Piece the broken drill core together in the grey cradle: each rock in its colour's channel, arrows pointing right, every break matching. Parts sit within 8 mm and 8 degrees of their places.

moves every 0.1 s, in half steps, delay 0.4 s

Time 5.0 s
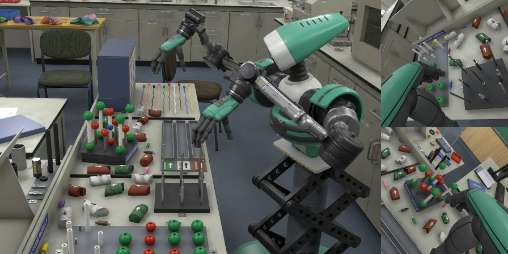C521 R484609700500600500409500458096t515488623i521606624m504606625r487607622l472604602e531611773 L521631581500600500591500541096t515512623i521394624m504394625r487393622l472396602e607623548

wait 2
Li501500500r500511501l500502501
Li502500500m501500500r500542494l502524507
Lm502500500r502564467l506554496
Li502500500r503553448l507562468
Lr502525453l504539454
Lr501504475l502513465
Ll501500485
Lr500499497l501500497
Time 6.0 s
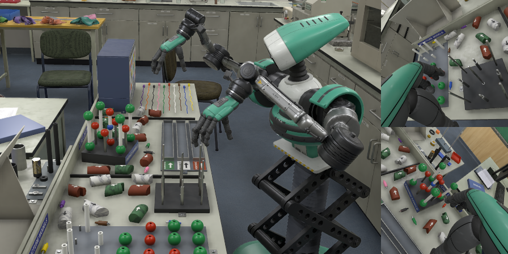C521 R484609700500600500409500458096t515488623i521606624m504606625r487607622l472604602e531611773 L521631581500600500591500541096t515512623i522395624m504394625r487421621l473409608e607623548

Lr500500498l501500498
Ri501500500r500489501l500498501 Lr500500499l500500498
Ri502500500m501500500r500458494l502476507
Rm502500500r502436467l506446496 Ll500500498
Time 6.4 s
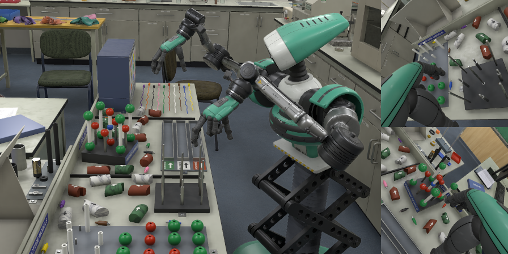C521 R484609700500600500409500458096t515488623i521606624m504606625r487607622l472604602e531611773 L521631581500600500591500541096t515512623i524395624m506394625r490460568l479461564e607623548

Rm502500500r503448447l507438468
Ri501500500r502476454l504461454
Rr501496475l502487462 Ll500500499
Rr500500493l500501483
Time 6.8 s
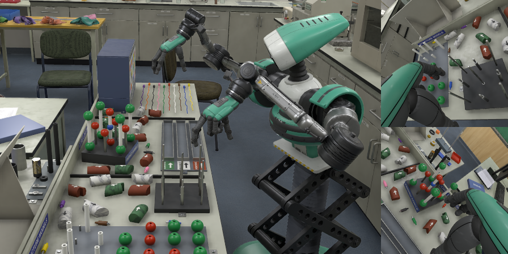C521 R484609700500600500409500458096t515488623i522605624m504606625r487592623l472599605e531611773 L521631581500600500591500541096t515512623i524395624m506394625r490460566l479461562e607623548

hold
R503492500r500500498 L501492502
R504476502l501500499e495492494 L504476502498500501500e491500508
R504456502498500501500e492480491 L504456502e488494513
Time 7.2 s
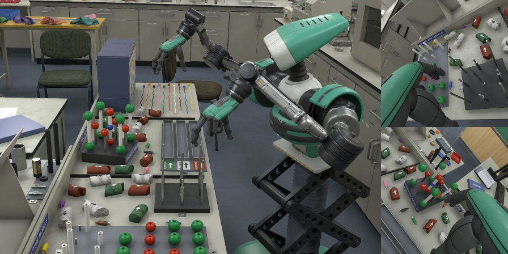C521 R484609700500600500409500458096t515488623i524605624m506606625r490540569l478539563e531611773 L521631581500600500591500541096t515512623i524395624m506394625r490460566l479461560e607623548

R504444502e492470488 L504442502e487482519
R504448502e497464490 L504446502e490476519
R500452500e499462490 L500450500e494472518
R497456500e502460493 L497458500e496470517
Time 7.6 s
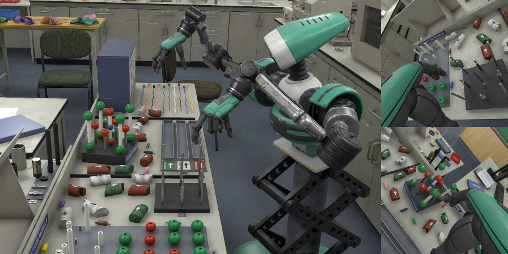C521 R484606700500600500409500458096t515488623i524605624m506606625r490540566l479539560e531611772 L521628581499600499591501541096t515512623i524395624m506394625r490460566l478461560e606623549

R499460498e502464493 L497462500e497474515
R499466498e502468493 L499468498e496480517
R497478497e503474497 L497478500e499486517
R496492498502500499500e500488497 L496494498502500499500e496500514
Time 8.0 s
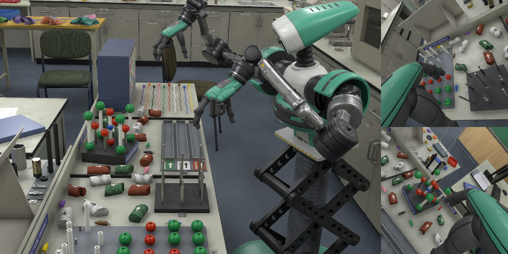C521 R485595700499600500409499458096t515488623i524605624m506606625r490540566l479539560e530603770 L522616581499600500591501541096t515512623i524395624m506394625r490460566l478461560e604618553

R497502500 Le496508508
R497504500
hold
hold
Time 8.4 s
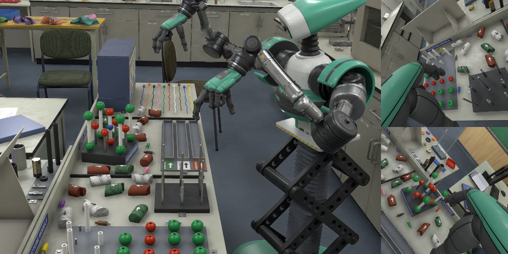C521 R484589700499600500409499458096t515488623i524605624m506606625r490540566l479539560e530597769 L521610581499600500591501541096t515512623i524395624m506394625r490460566l478461560e604613556

B500500499
B503502493
B507504483
B512507471
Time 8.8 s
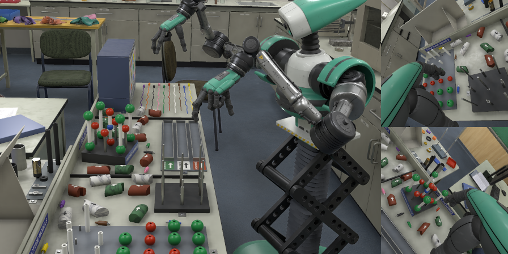C521 R483589700500600501409500458096t515488623i524605624m506606625r490540566l479539560e530596769 L521611581500600500591500541096t515512623i524395624m506394625r490460566l478461560e603614557

L497502497 B517509460
B522511449
B526512439
B529514431
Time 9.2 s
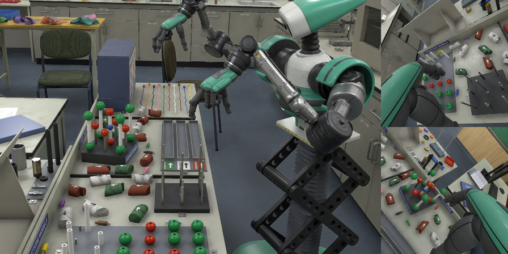C521 R484589703500600501408500461096t515488623i524605624m506606625r490540566l479539560e531596769 L517610583499600500593501538096t515512623i524395624m506394625r490460566l478461560e600614556

B531515425
B533516421
B535516418
B535517417
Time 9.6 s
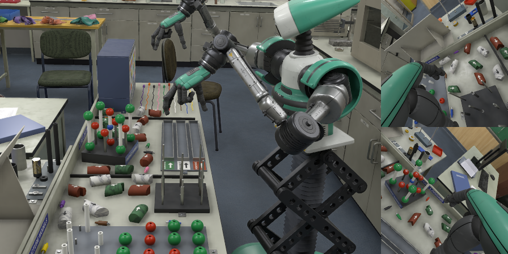C521 R482589715500600501403500476096t515488623i524605624m506606625r490540566l479539560e539596774 L497611591499600500597500523096t515512623i524395624m506394625r490460566l478461560e577614553

B535516418
B534516420
B532515425
B528514431
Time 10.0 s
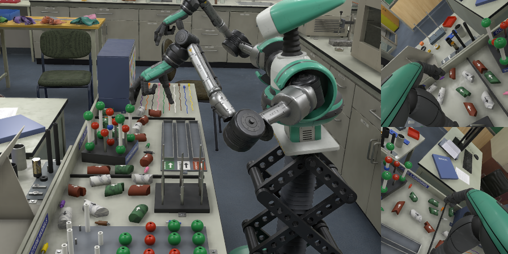C521 R484589735500600501400500498096t515488623i524605624m506606625r490540566l479539560e552596779 L471611610500600501600500501096t515512623i524395624m506394625r490460566l478461560e541614555

B525512439
B522511448
B518509459
B512507470
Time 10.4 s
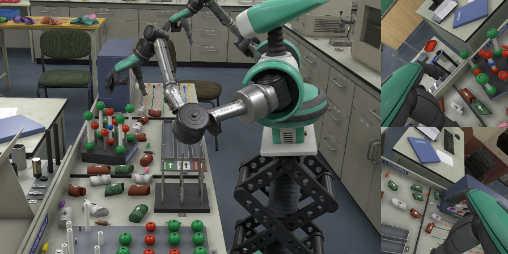C521 R488589751500600501402500518096t515488623i524605624m506606625r490540566l479539560e566596781 L451611632500600501598500481096t515512623i524395624m506394625r490460566l478461560e505614565

B507504481
hold
hold
hold
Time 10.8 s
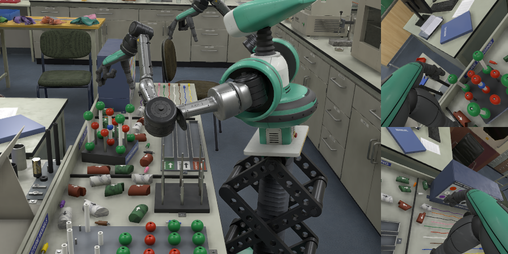C521 R494589763500600501406500533096t515488623i524605624m506606625r490540566l479539560e576596780 L439611651500600500594500466096t515512623i524395624m506394625r490460566l478461560e482614577

hold
hold
R488528508500514500500t500504501i500493501m500496500 L498516488500482500500t500496501i500507501m500504500e506490482
R478558514500530500500t500509501i500488501m500491500 L498532476500464500500t500491501i500512501m500509500e509488471
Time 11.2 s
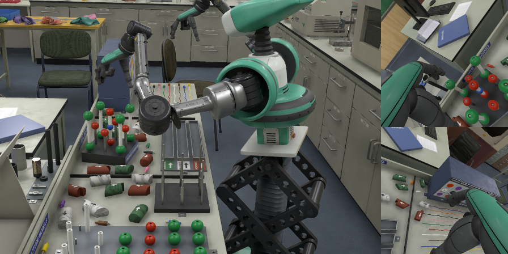C521 R497589765500600501407500536096t515488623i524605624m506606625r490540566l479539560e578596780 L438611655500600501593500463096t515512623i524395624m506394625r490460566l478461560e478614580

R467590520500544500500t500511501i500486501m500488500 L495550460500444500500t500489501i500514501m500512500e513488463
R458608525500554500500t500513500i500488500m500488500 L492560454500432500500t500487500i500512500m500512500e511486470
R452618527500558500500t500512500i500489500m500488500 L490566451500426500500t500488500i500511500m500512500e509480474
R452618527500560500500t500513500i500489500m500488500 L493566451500426500500t500487500i500511500m500512500e506476479
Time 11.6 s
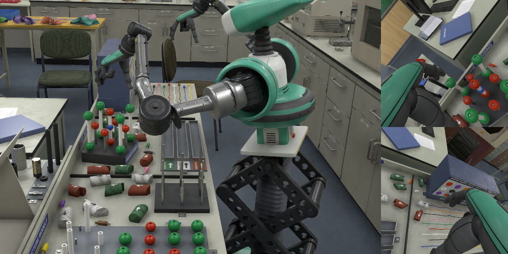C521 R495593766500600501409500542096t515490624i524601625m506604625r490540566l479539560e578596780 L437613654500600501596500471096t515510624i524399625m506396625r490460566l478461560e478614579

R452618527500560500500t500507500i500496500m500489500 L494566450500426500500t500487500i500510500m500512500e502474487
R454618526503560500500t500506500i500496500m500495500 L493566448499426498500t500494500i500505500m500505500e500478494
R454618526503560500500t500501500i500499500m501500500 L491566450499424498500t500496500i500503500m500505500e497476503
R454618526500560500500t500509499i500494499m500497499r500501499l500500499 L493566451500424500500t500501500m500501500e495466504
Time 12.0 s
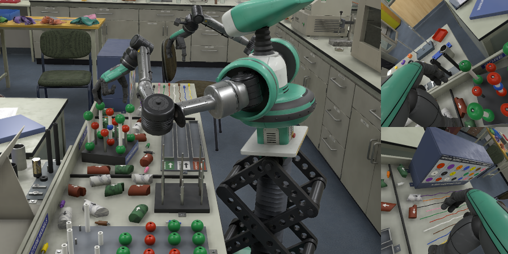C521 R487614771501600500431500572067t515505624i524585626m506589625r490540566l479539560e577602780 L436625645500600501598500517067t515495624i524415626m506411625r490460566l478461560e480611572

R452620527500558500500t500501500i500499500m500498500r500501500 L493564451500426500500t500493499i500505499m500505499r500499499l501499499e495464507
R455618528502558499500t500506500i500497500m500496500e429524466 L491564450500426500500t500499500i500501500m500502500l501500500e495470510
R457610526503556500500t500498500i500502500m500500501e429510463 L493564451500426500500t500494500i500503500m500503500r500500499e492482515
R460600524501552502500t500499500e430514457 L493566448500426500500t500501500i500498500m501500500r500500501e492498515
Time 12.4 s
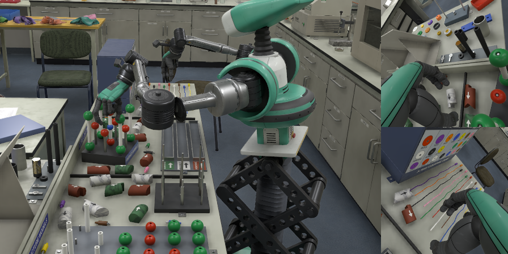C521 R477639777501600500467500594055t515512624i524580626m506582625r490540566l479539560e566609777 L434639634500600500576500565050t515486624i524422626m506420625r490460566l478461560e481606570

R466578519501542502500i500502500m500501500 L493564448499426498500t500501500e491502518
R476558512501530502500 L494566450499426498500m500499500e491498518
R488532508501516502500 L495562454500430500500e491494518
L495556457501436502500e493504514
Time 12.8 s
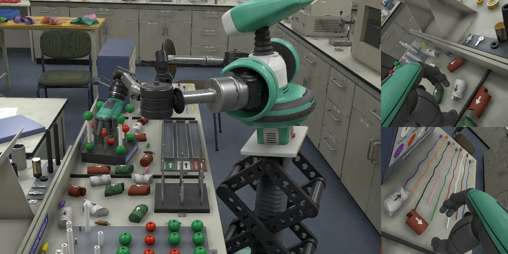C521 R468662783501600500507500600048t515516624i524578625m506579626r490541566l479539559e552615771 L432653624500600501533500594043t515482624i524425625m506423625r490460566l479461560e480600572

L494544465500448500500
R502498499500500500500 L496536474500462500500
L498520486500480500500
hold
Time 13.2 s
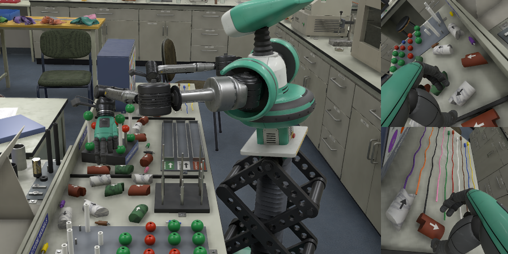C521 R464673785500600500525500597051t515514624i524580625m506580625r490541566l479539559e542619763 L431666614500600500483500598046t515484624i524423625m506423625r490460566l479461560e478600575

hold
hold
L501500502
hold
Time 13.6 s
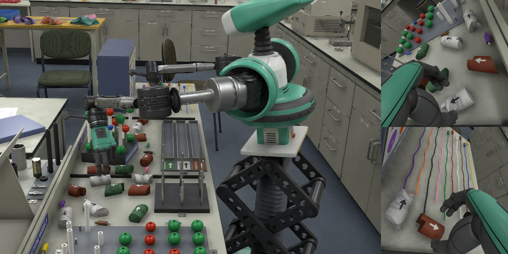C521 R464673785500600500525500597051t515514624i524580625m506580625r490541566l479539559e542619763 L430673610500600500460500592046t515484624i524423625m506423625r490460566l479461560e478603577

hold
hold
L501510502
L500520500
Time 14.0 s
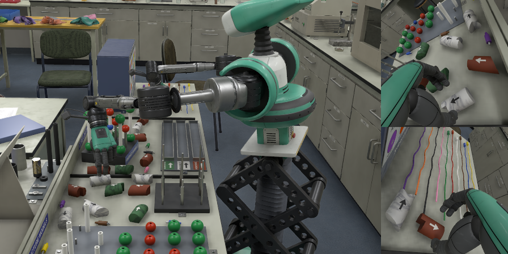C521 R464673785500600500525500597051t515514624i524580625m506580625r490541566l479539559e542619763 L430673610500600500460500592046t515484624i524423625m506423625r490460566l479461560e478603576

L500530500
L498534501
L500532500498500501500
L500526500t500497500i500502500m500502500
L500520500t500495500i500504500m500505500
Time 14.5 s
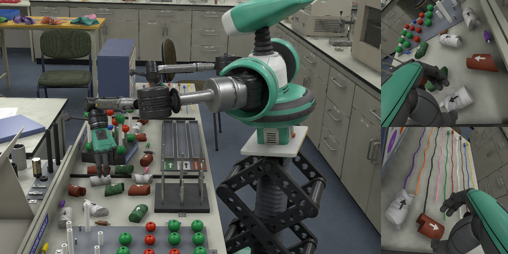C521 R464673785500600500525500597051t515514624i524580625m506580625r490541566l479539559e542619763 L430675610500600500461500592046t515484624i524423625m506423625r490460566l479461560e478604577

L500514500i500504500
Lt500496500i500504500m500505500
Lt500496500i500504500m500505500
Li500504500
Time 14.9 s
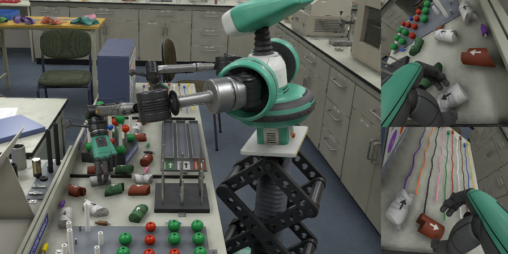C521 R464673785500600500525500597051t515514624i524580625m506580625r490541566l479539559e542619763 L430681610500600500461500592045t515483624i524423625m506423625r490460566l479461560e477607579

Lt500497500i500501500m500502500r500500499
Lt501485497i499506499m500506498r500500497l500500498
Lt502474492i498511497m500511496l500500497
Lt502473492i498512497m500512495r500500497l501500497
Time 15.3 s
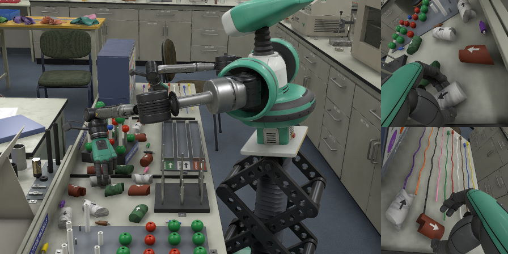C521 R464673785500600500525500597051t515514624i524580625m506580625r490541566l479539559e542619763 L430683610500600500461500592035t515478624i524428625m506429625r490460566l479461560e477607579

L500498497t502476493i499513497m500513496r500500497l501500497
Lt501479494r500500497
Lt501480495i499511498m499511497r500500497l500500497
Lt501482495i499509498m499509497r500500497
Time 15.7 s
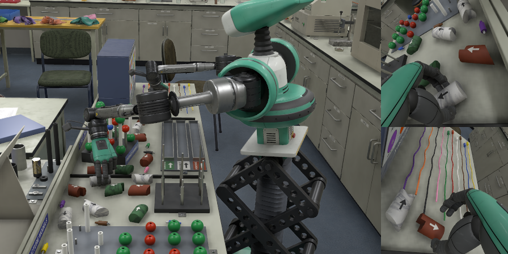C521 R464673785500600500525500597051t515514624i524580625m506580625r490541566l479539559e542619763 L430683610500600500461500592031t516476624i523429625m506430625r490460564l479461558e477607579

Lt501485496i499507498m499508497l500500498
L501490502t500489498i500506499m500506498r500499497l500499498
L501478502t500490498i500505499
L500464500
